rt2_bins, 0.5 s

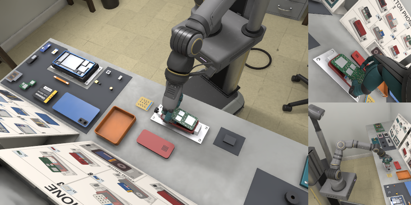R 487 286 55, -6 -5 -100, 93 36 -8, 24, tips 14 14 92, 14 63 92, 5 38 53. Base. Camera 696 548 626, -28 -48 -83, -79 61 -9

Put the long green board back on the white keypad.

0 129 126 122 137 131 128 228 128 128 128 128 128 128 128 128 128 128 128 128
